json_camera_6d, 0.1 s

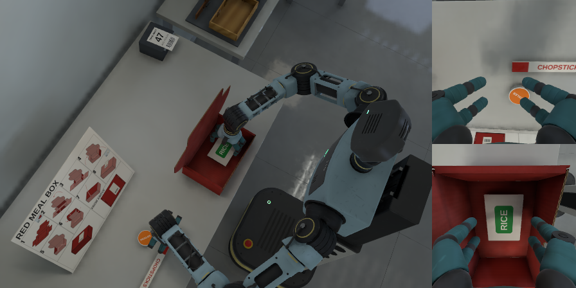R 40 -5 1639, -12 37 92, 86 51 -10, 87, tips 19 -52 131, 19 52 131, -19 51 131, -19 -52 131. L -176 314 1495, -8 33 94, -47 82 -33, 51, tips 19 34 117, 19 -33 117, -19 -34 117, -19 34 117. Base. Camera 1594, 11 -37 -92
{"right": {"position": [0.040, -0.005, 1.639], "rotation": [0.502, -0.778, 0.378, 0.857, 0.506, -0.097], "gripper": 0.087, "thumb": [0.019, -0.052, 0.131], "index": [0.019, 0.052, 0.131], "middle": [-0.019, 0.051, 0.131], "ring": [-0.019, -0.052, 0.131]}, "left": {"position": [-0.176, 0.314, 1.495], "rotation": [0.881, 0.465, -0.086, -0.466, 0.822, -0.328], "gripper": 0.051, "thumb": [0.019, 0.034, 0.117], "index": [0.019, -0.033, 0.117], "middle": [-0.019, -0.034, 0.117], "ring": [-0.019, 0.034, 0.117]}, "base": [0.000, 0.000, 0.000]}

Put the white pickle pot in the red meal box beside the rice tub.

{"right": {"position": [0.066, -0.041, 1.625], "rotation": [0.502, -0.780, 0.375, 0.858, 0.504, -0.102], "gripper": 0.080, "thumb": [0.019, -0.048, 0.131], "index": [0.019, 0.047, 0.131], "middle": [-0.019, 0.047, 0.131], "ring": [-0.019, -0.048, 0.131]}, "left": {"position": [-0.217, 0.321, 1.506], "rotation": [0.880, 0.467, -0.083, -0.464, 0.810, -0.360], "gripper": 0.061, "thumb": [0.019, 0.039, 0.122], "index": [0.019, -0.039, 0.123], "middle": [-0.019, -0.040, 0.123], "ring": [-0.019, 0.040, 0.123]}, "base": [0.000, 0.000, 0.000]}
